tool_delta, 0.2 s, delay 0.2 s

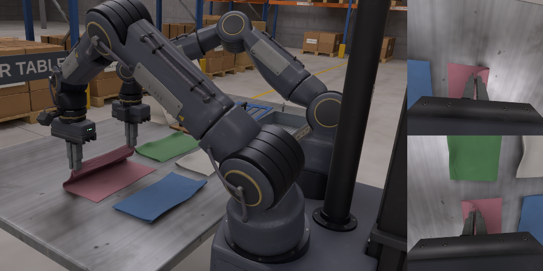R -198 411 1092, 0 100 0, 86 0 -51, 4. L -309 411 905, 0 100 -1, -87 0 50, 5. Base. Camera 491, 2 33 94, 100 -5 0

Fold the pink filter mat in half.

R500521518500500500496 L499479517500500500501 B500500500
